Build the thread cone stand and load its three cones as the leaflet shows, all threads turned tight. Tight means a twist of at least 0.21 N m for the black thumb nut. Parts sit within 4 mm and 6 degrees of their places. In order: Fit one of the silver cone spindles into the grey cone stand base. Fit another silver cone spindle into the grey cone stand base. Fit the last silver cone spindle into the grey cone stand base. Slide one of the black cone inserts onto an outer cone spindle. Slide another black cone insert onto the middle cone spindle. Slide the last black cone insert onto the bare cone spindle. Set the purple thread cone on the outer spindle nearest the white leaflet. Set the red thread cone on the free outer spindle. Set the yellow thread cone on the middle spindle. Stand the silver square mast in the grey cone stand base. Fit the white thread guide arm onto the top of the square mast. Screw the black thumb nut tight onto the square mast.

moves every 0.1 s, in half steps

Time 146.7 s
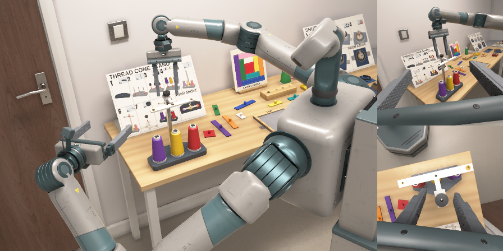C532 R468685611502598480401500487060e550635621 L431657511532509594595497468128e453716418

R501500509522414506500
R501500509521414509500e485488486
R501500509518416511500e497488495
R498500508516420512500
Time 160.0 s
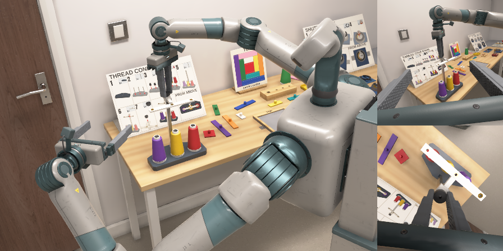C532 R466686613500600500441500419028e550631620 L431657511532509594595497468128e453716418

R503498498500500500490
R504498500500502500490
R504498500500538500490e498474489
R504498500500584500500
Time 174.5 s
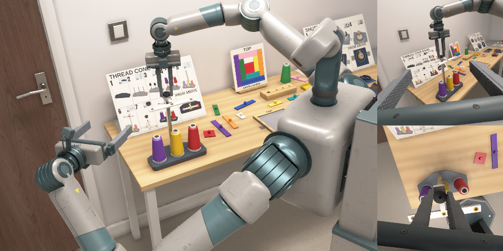C532 R466687613500600500600500508028e552610611 L431657511532509594595497468128e453716419

R504500500499610498500
R504498500499562498532
hold
hold
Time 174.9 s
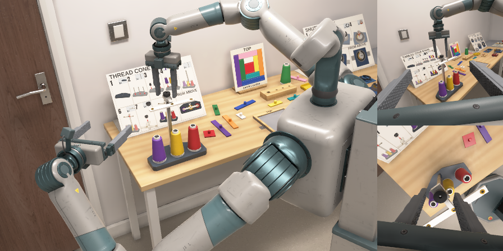C532 R466687613500600500592500461060e552608609 L430657511532509594595497468128e453716419

hold
R503498501500486500500e490504494
R503498501500442500500
R503498501500394500500
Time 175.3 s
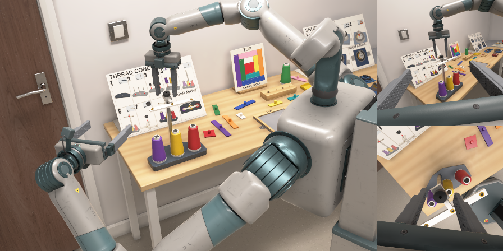C532 R466687613500600500596500474060e551608609 L431657511532509594595497468128e453716419

R504500500500358500500
R503500501500342500500
R503498501500336500500
R502498499500334500500
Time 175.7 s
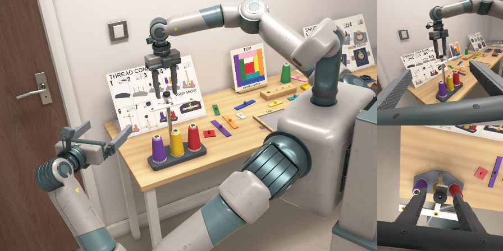C532 R466687613501600500590500543060e552613612 L431657511532509594595497468128e453716418

R503498498500334500500e495532515
R504498500500334500500
R505498501500334500500
R503498501498334501500
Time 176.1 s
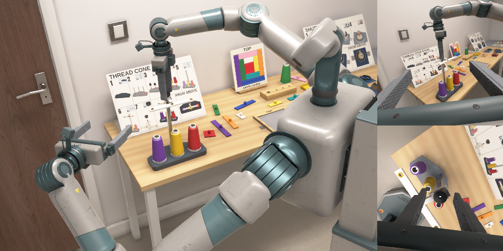C532 R466687613500600500525499597060e552617615 L431657511532509594595497468128e453716418

R503500501498334501500
R503498501498334501500e494530510
R503498501500332500500
R504498500500334500500
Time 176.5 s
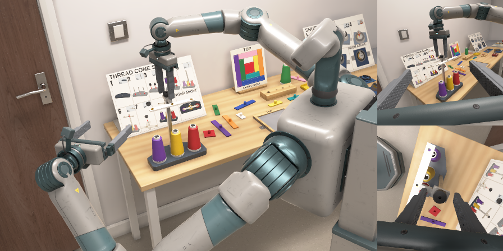C532 R466687613500600500441500581060e552621617 L431657511532509594595497468128e453716419

R504498500500336500500
R504500500500338500500
R502498499500340500500e489522502
R503500501500340500500
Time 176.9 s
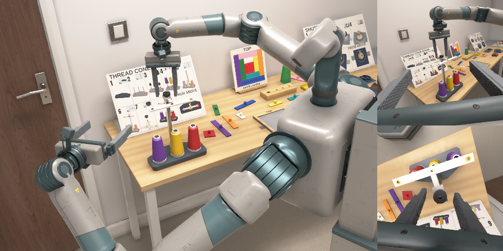C532 R466687613500600500400500507060e552625619 L431657511532509594595497468128e453716418

R502498499500342500500
R503498501500346500500
R504498500500384500500
R504498500500428500500
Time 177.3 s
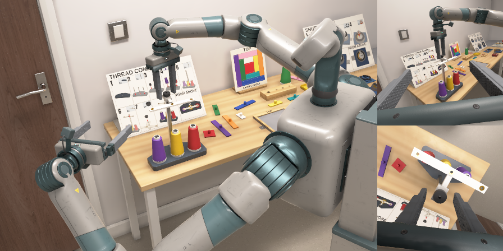C532 R466687613500600500429500430060e551628620 L431657511532509594595497468128e453716418

hold
hold
hold
hold
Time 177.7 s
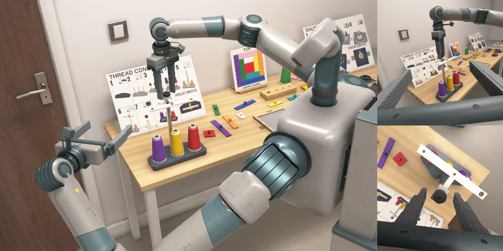C532 R466687613500600500436500424060e551628620 L431657511532509594595497468128e453716418

R503498501500500500460
R503498501500502500460
R503498501500500500460
R504500500500500500472
R504500500500506500500
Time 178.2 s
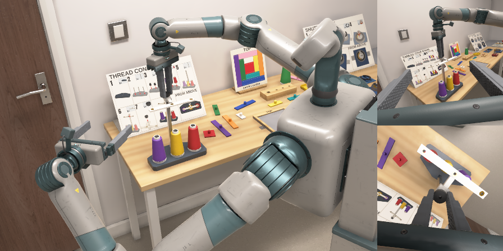C532 R466687613500600500435500424027e551628620 L431657511532509594595497468128e453716418

R504500500500542500500
R503500501500588500500e495488491
R503500501500626500500
R503500501500646500500
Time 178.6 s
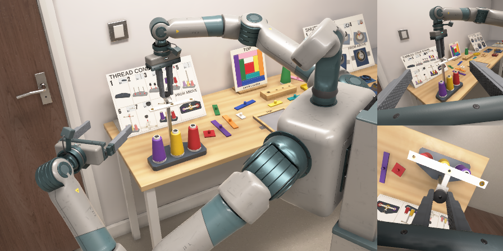C532 R466687613500600500414500450027e551627619 L431657511532509594595497468128e453716419

R504500500502654499500
R504500500502656499500
R505500501499656498500
R505500501499658498500e494480485
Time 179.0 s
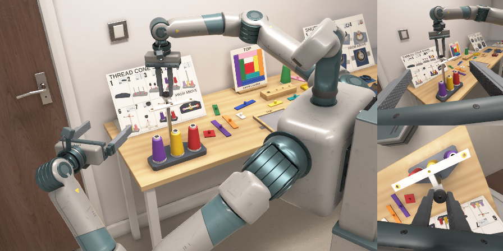C532 R466687613499600500404499528027e552624619 L431657511532509594595497468128e453716419

R504500500499658498500
R504500500499658498500
R504500500499658498500
R504500500499658498500
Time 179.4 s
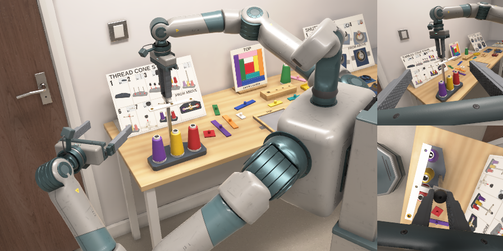C532 R466687613500600500457500590027e552620617 L431657511532509594595497468128e453716419

R504500500499658498500
R504500500500658500500e492478482
R503500498500658500500
R503500498500658500500
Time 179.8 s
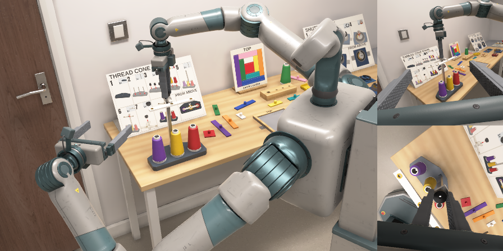C532 R466687613500600500538500593027e552617615 L431657511532509594595497468128e453716419

R503500498500658500500
R504500500500652500500e492476477
R504500500500616500500
R504500500500572500500
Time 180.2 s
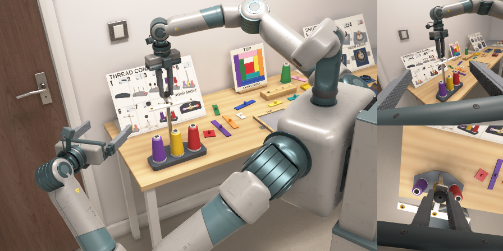C532 R466687613500600500592500540027e552612612 L431657511532509594595497468128e453716419

hold
hold
hold
hold
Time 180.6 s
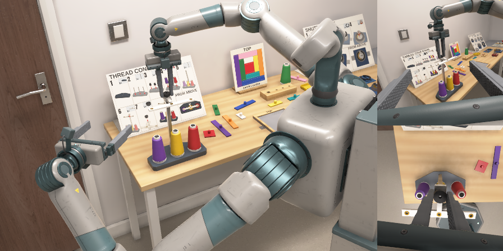C532 R466687613500600500596500526027e552611612 L431657511532509594595497468128e453716419

R503500501500540500500
R503500501500576500500
R503500501500606500500
R503500501500612500500
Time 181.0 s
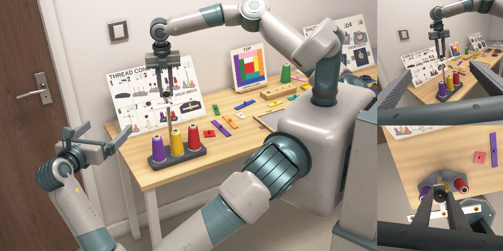C532 R466687613500600500600500499028e552610610 L431657511532509594595497468128e453716419

R503500501500588500500
hold
hold
hold
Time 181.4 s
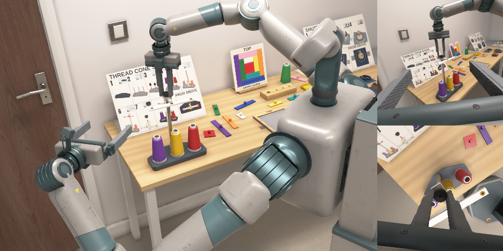C532 R466687613500600500593500463028e551608609 L431657511532509594595497468128e453716419

hold
hold
R504498500500502500508
hold
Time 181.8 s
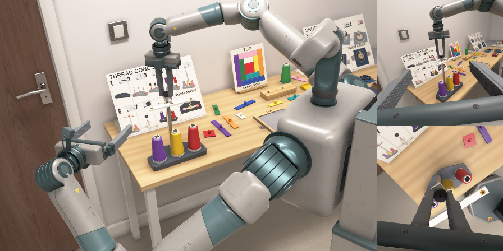C532 R466687613500600500592500462028e551608609 L431657511532509594595497468128e453716419

R504498500500502500532
hold
hold
hold
R503494501
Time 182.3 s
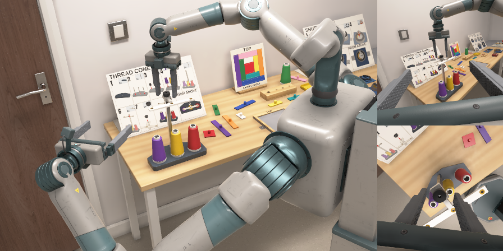C532 R466687613500600500592500461060e551608609 L431657511532509594595497468128e453716419

R503474501
R506448499
R520420491
R538404483e530448488
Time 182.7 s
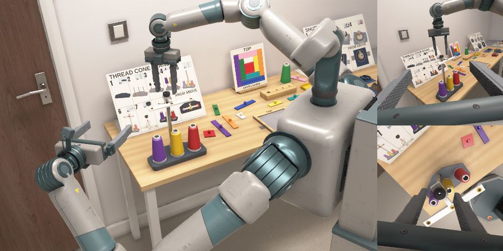C532 R467682612500600500592500461060e552606608 L430657511532509594595497468128e453716419

R562398471e553432492
R580404463e570428497
R580420463e569438500
R571438466e557454499
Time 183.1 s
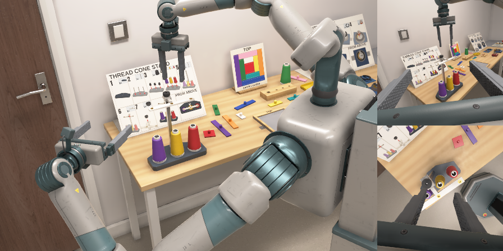C532 R476667608500600501592501461060e562595607 L431657511533509594595497468128e453716419

R547460478e534474499
Re513488499
hold
hold
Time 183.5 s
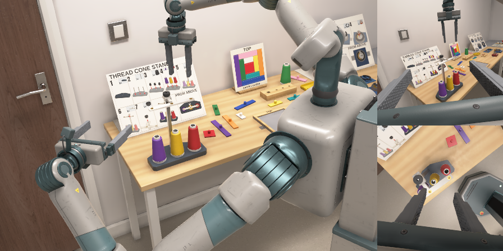C532 R482662605500600501592500461060e567591607 L431656511532509594595497468128e453716419

hold
hold
hold
hold
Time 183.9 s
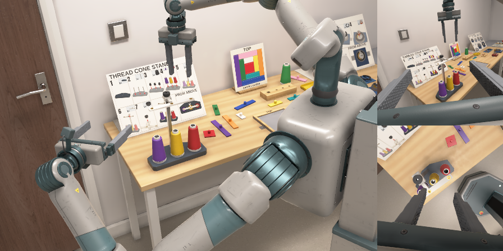C532 R482662605500600500592500461060e567590607 L431657511532509594595497468128e453716419

hold
hold
hold
hold
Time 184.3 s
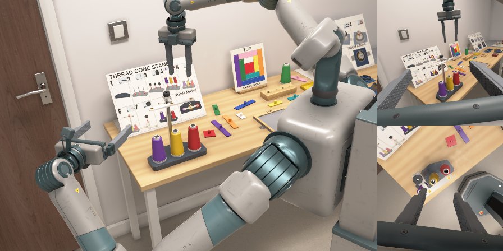C532 R482662605500600500592500461060e567591607 L431657511532509594595497468128e453716419

done
